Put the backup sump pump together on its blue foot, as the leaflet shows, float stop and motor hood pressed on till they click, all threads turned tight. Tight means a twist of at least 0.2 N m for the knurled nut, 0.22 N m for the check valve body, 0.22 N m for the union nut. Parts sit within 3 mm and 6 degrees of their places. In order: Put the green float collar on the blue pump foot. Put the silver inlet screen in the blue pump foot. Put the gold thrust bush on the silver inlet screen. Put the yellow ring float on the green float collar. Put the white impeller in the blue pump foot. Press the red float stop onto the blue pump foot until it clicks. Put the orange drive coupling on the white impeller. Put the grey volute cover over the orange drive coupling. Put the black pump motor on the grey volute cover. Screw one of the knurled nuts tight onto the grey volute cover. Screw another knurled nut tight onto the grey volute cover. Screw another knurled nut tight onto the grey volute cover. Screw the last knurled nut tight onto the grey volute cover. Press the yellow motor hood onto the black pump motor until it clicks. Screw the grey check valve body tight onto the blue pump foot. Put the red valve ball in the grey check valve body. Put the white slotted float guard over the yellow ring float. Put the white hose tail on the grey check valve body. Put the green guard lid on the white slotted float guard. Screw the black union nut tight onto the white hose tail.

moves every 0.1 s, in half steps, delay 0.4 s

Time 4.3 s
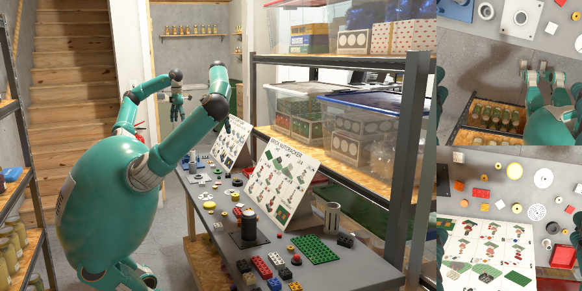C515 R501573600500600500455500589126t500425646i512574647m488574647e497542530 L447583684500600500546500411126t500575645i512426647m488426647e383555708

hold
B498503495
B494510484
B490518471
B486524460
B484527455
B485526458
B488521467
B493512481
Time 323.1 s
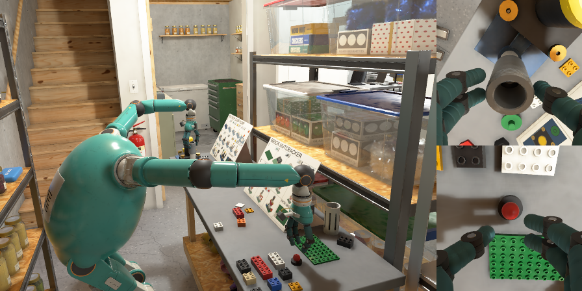C515 R562648492500600500462500593030t500476646i512523647m488523646e487586495 L459628731500600500553500585049t500534645i512468646m488468646e385571722

L500498500502392500500
L500498500500392500500
L500500500500390500500e499490496
L500502500500404500500
L500502500500446500500
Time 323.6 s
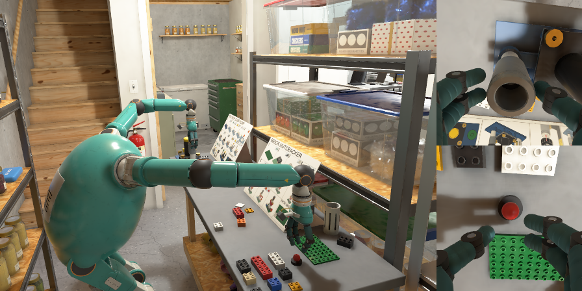C515 R562648492500600500462500593030t500476646i512523647m488523646e487586495 L459628731499600500456500590049t500534645i512468646m488468646e385569721

L500504500
hold
L500500500500500500500
hold
L500500500
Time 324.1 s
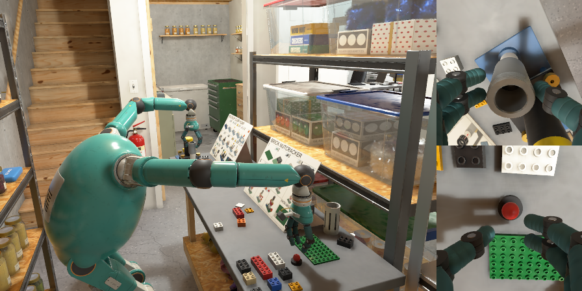C515 R562648492500600500462500593030t500476646i512523647m488523646e487586495 L459628731499600499404500527049t500534645i512468646m488468646e385567720

hold
hold
L500502502
L500504502
hold
L500502500
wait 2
Lt500495500i500505500m500505500
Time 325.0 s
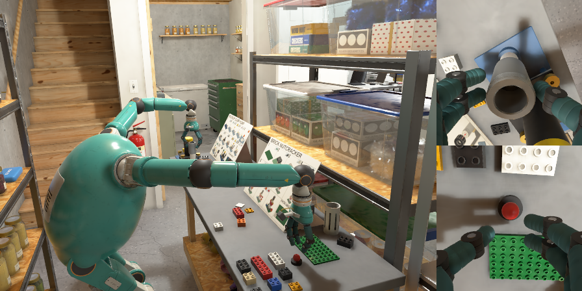C515 R562648492500600500462500593030t500476646i512523647m488523646e487586495 L459629731499600499403500526049t500534645i512468646m488468646e385567720

hold
Li500505500
Lt500501500i500505500m500505500
Lt500501500i500505500m500505500
Li500505500
Li500505500m500499500
Lt500497500i500501500m500502500
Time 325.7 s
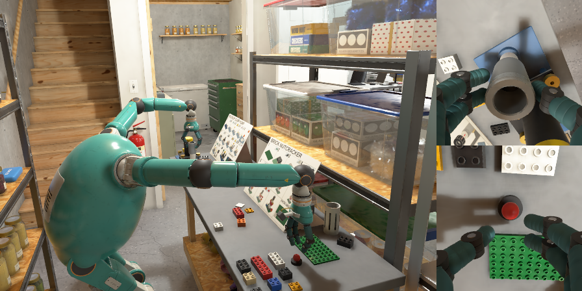C515 R562648492500600500462500593030t500476646i512523647m488523646e487586495 L459629731499600499403500526041t500530645i512473646m488472646e385567720

Lt500489498i500506498m500507498
Lt500485496i500510497m500511497
L500500500500520500500t500488497i500509497m500509498
L500500500500562500500t500487496i500510497m500510497
L500500500500596500500i500511497m500511497
L500500500500608500500e498504501
L500498500500608500500
L502498500500608500500t500486496
